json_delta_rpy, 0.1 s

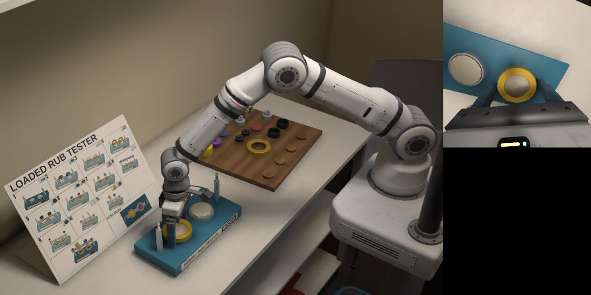R 509 409 67, 0 0 -100, -38 93 0, 89. Base. Camera -287 1307 1203, 47 -66 -58, -81 -59 1

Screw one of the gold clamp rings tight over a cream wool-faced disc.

{}
